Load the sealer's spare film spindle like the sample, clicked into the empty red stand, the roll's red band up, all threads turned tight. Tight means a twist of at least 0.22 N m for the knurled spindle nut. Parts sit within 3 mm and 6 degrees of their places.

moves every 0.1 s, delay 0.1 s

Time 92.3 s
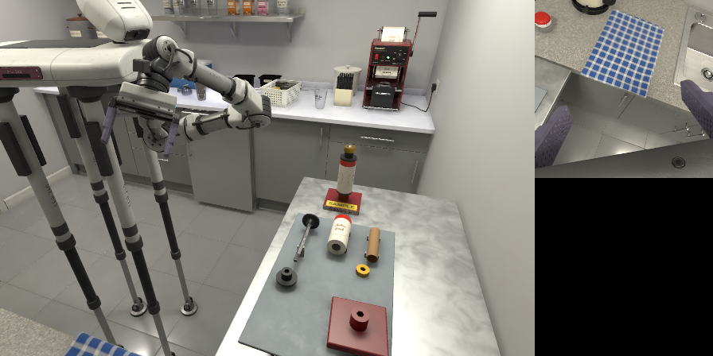C530 R430568397486569429406467487110e490579492

hold
B502499496
B508497485
B516493469
B525490453
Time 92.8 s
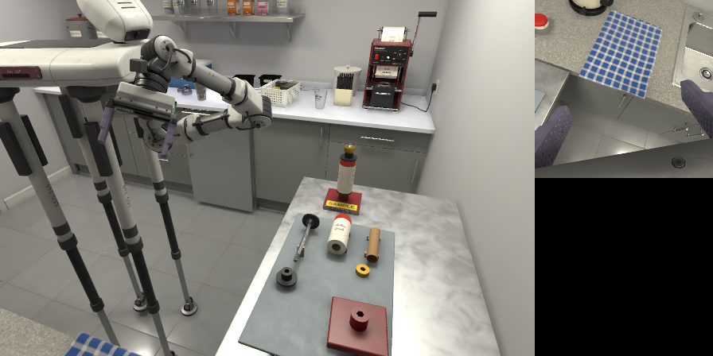C530 R428567394484569429406467489110e490579490

B531486440
B536484431
B538482427
B539482426
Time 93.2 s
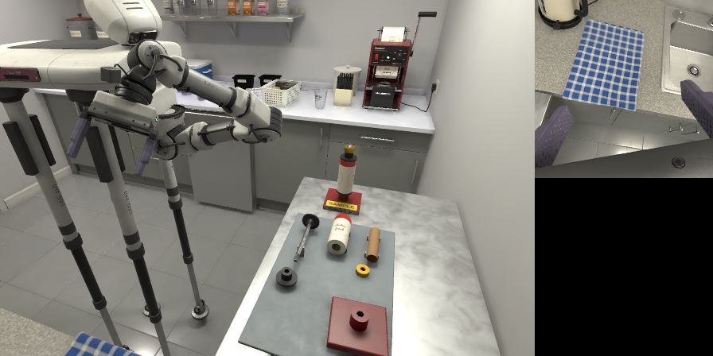C530 R420568376472569433406467505110e497579462

B537483428
B534485434
B528488445
B521491459
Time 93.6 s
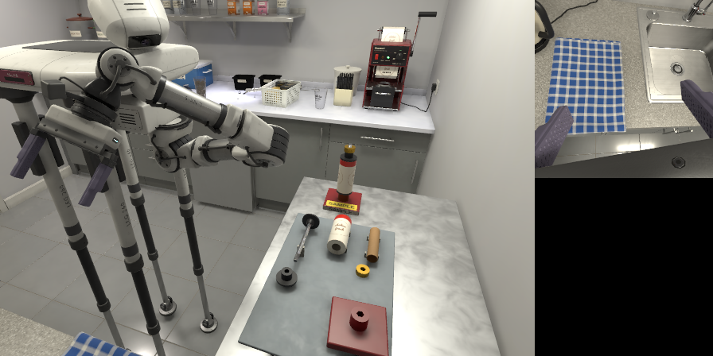C530 R407568356460569439408467523110e499579426

B513494475
hold
hold
hold
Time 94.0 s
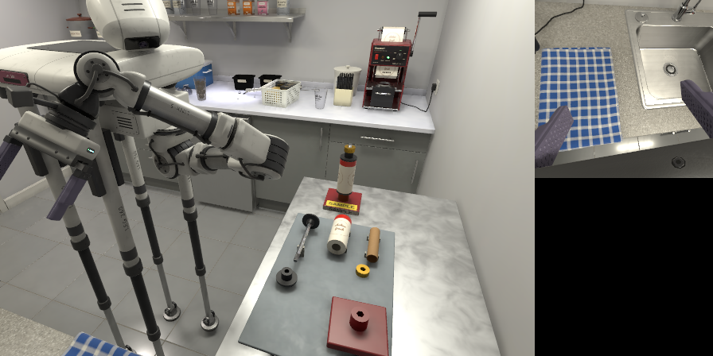C530 R402568350456569442410467529110e497579410

hold
hold
hold
hold
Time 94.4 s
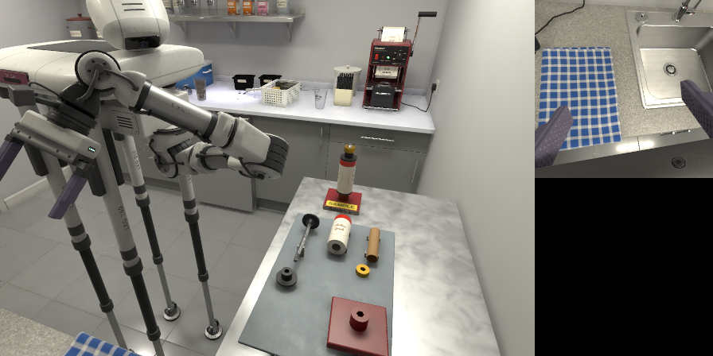C530 R402568351456569442410467529110e497579411

R505498504500496500460
R512497507500493500460
R518495511501489499460
R522495514501486499500
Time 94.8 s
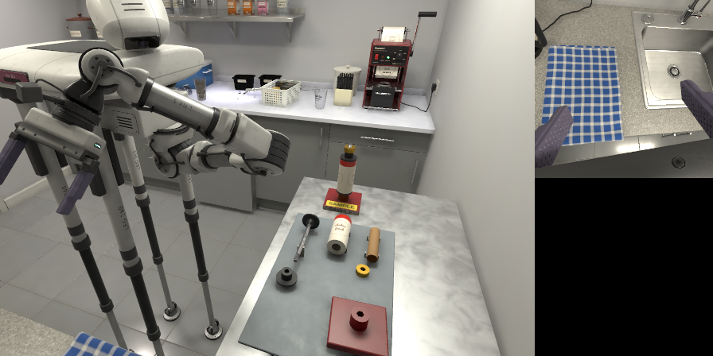C530 R405567352460569439408467523103e498578413

R526494517501482499460
R530493520501481499464
R531492521502480499500e506482527
R531492521502480499500e505484526
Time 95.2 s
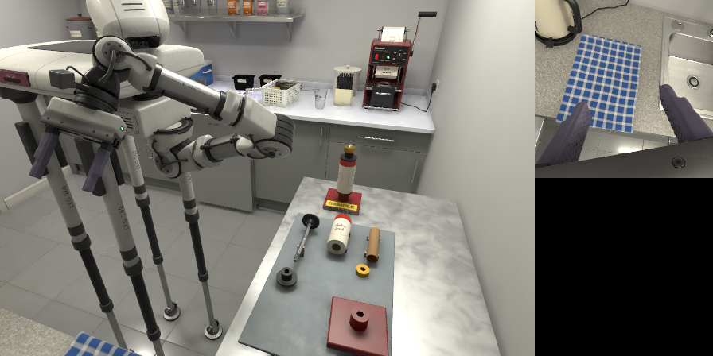C530 R416564359476570433405468500065e502571423

R531492521502480499500
R532492521502480499500
R532492522502479500500
R531493522502479500500
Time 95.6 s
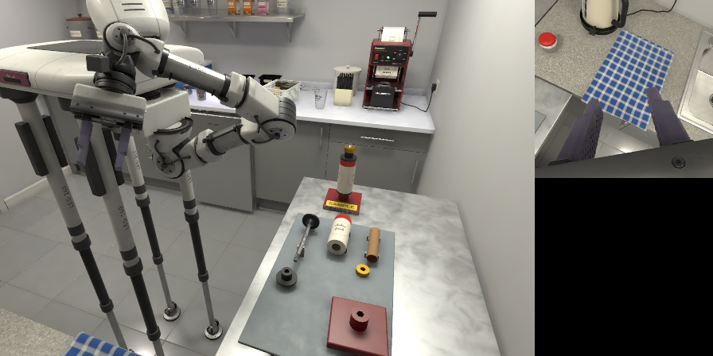C530 R429561367497572430409469473045e504565434

R531492522502480500500e500487525
R531492522502480500500e499489524
R531492522502480500500e498489525
R531493523502480500500e497489526
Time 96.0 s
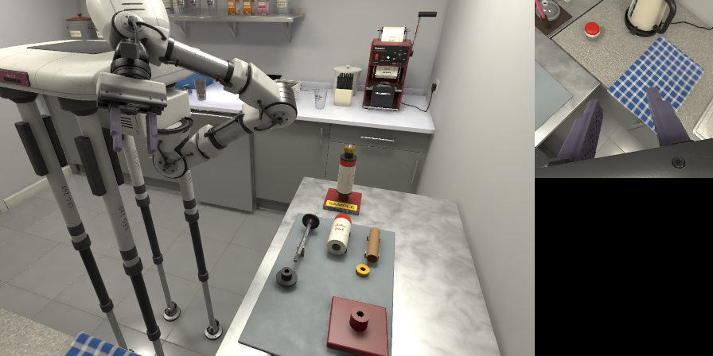C530 R441558376516573434420470448045e505560445

R531494523502480500500e497487531
R531496524502479500500e493483541
R531499524502479500500e492486541
R531501524502479501500e495493533
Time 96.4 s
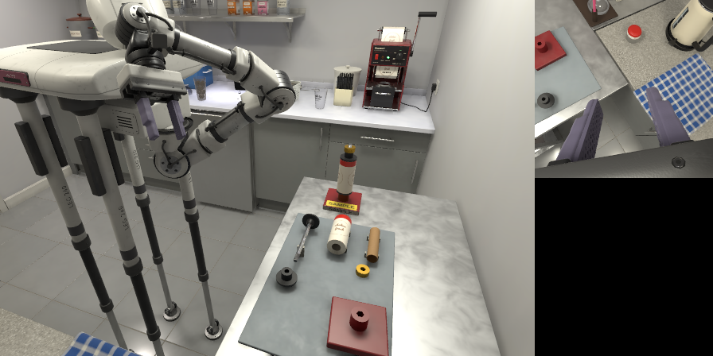C530 R454556385533575443438471427045e504554458

R531505523502480501500e495496531
R531509524502480501500e491493540
R530513525502480501500e490495540
R530515525501480501500e494500532
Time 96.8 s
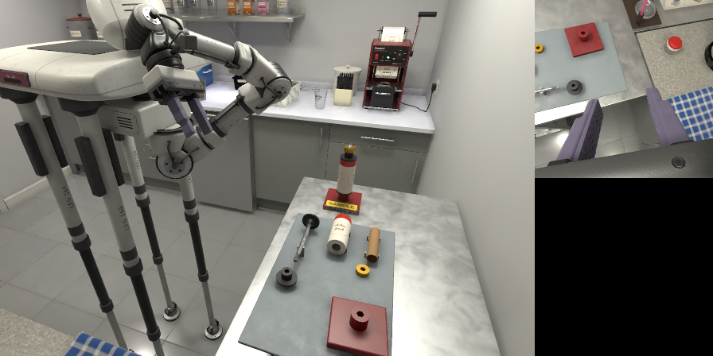C530 R467558394546577456461473412045e501552472

R530520525501480501500e494503530
R530524525501479501500e488499537
R530529526502479501500e487501536
R529533526501480501500
